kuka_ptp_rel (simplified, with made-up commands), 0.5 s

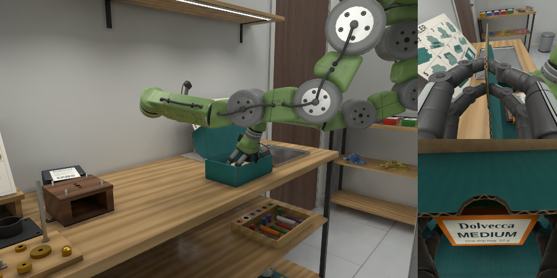R joints -32 -20 75 42 17 -95 -30, 522 21 23, 37 0 -93, -1 100 0, 121, tips 18 -68 147, 18 68 146, -18 67 147, -18 -67 147. L joints 17 23 48 27 129 -134 46, 611 111 250, 5 -98 -20, -99 -2 -13, 0, tips 18 4 145, 18 -8 147, -18 -5 145, -18 7 146. Torso joints 709. Base. Camera -161 911 377, 68 -71 -20, -73 -69 -1

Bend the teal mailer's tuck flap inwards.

R: PTP_REL {A1 -0.06, A2 2.29, A3 -7.05, A4 7.89, A5 1.84, A6 -4.09, A7 1.19}
R: GRIP(105.8)
R: SET_thumb({thumb_x 0.8, thumb_y 1.8, thumb_z -0.1})
R: SET_index({index_x 0.0, index_y -1.6, index_z 0.9})
L: PTP_REL {A1 1.60, A2 -15.41, A3 7.40, A4 11.72, A5 -1.32, A6 6.14, A7 -28.87}
L: GRIP(0.2)
L: SET_thumb({thumb_x 0.0, thumb_y 0.0, thumb_z 1.3})
L: SET_index({index_x 0.0, index_y -0.9, index_z 2.4})
L: SET_middle({middle_x 0.0, middle_y -0.2, middle_z 1.2})
L: SET_ring({ring_x 0.0, ring_y 0.7, ring_z 1.2})
SET_torso({t1 -2.0})
